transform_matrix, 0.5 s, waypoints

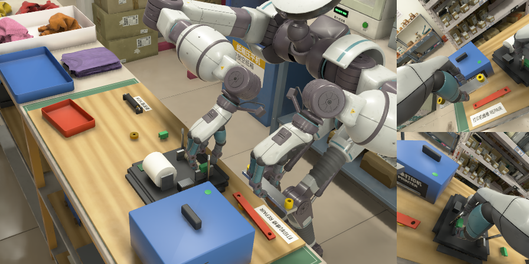R 674 198 945, 4 0 -100, 100 -7 4, 25, tips 22 27 154, 22 90 155, 9 54 92. L 652 441 1034, 0 0 -100, -100 1 0, 25, tips 21 -35 156, 31 -81 157, 4 -81 157. Base. Camera 1303 1100 1815, -46 -68 -57, -84 54 3
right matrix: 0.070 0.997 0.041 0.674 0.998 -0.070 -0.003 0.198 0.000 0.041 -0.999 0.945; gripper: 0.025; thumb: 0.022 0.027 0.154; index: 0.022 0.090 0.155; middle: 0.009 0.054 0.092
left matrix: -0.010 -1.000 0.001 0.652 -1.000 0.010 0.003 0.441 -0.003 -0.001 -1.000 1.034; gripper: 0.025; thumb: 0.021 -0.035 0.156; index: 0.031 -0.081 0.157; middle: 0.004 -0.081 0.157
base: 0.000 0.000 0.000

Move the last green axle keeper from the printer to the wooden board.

right matrix: 0.070 0.997 0.041 0.674 0.998 -0.070 -0.003 0.198 0.000 0.042 -0.999 0.937; gripper: 0.023; thumb: 0.022 0.029 0.154; index: 0.022 0.088 0.155
left matrix: -0.010 -1.000 0.002 0.652 -1.000 0.010 0.004 0.441 -0.004 -0.002 -1.000 1.035; gripper: 0.011; thumb: 0.021 -0.073 0.144; index: 0.030 -0.064 0.152; middle: 0.006 -0.062 0.149
